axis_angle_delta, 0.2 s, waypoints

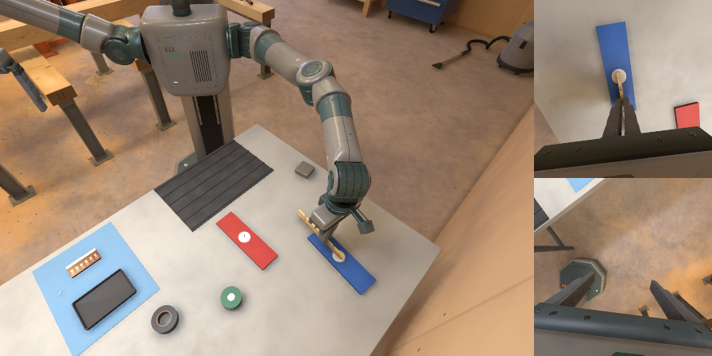R 420 -458 1088, 0 0 -100, 0 -100 0, 128. L 793 399 886, -5 -3 -100, 54 -84 0, 6. Base. Camera 1165 210 1608, -63 5 -77, 8 100 0

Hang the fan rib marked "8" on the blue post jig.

right position: 0.0 0.0 0.0; rotation: -0.55 -0.84 -0.01 0.1
left position: 0.0 0.1 -0.3; rotation: -0.26 0.58 0.77 0.1; gripper: 0.5
base: 0.0 0.0 0.0
